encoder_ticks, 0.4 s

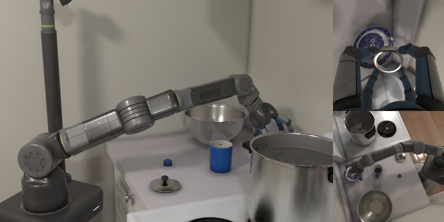R joints -17 63 65 37 115 -59 -122, 674 471 113, 52 37 -77, 86 -19 48, 66, tips 0 -41 146, 41 0 146, 0 41 146, -41 0 146. Camera 902 -965 603, -40 87 -27, 91 42 0
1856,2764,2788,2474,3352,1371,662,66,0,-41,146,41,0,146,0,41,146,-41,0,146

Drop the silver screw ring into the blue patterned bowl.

1838,2804,2776,2449,3339,1391,654,51,0,-29,143,24,0,141,0,23,141,-23,-1,141
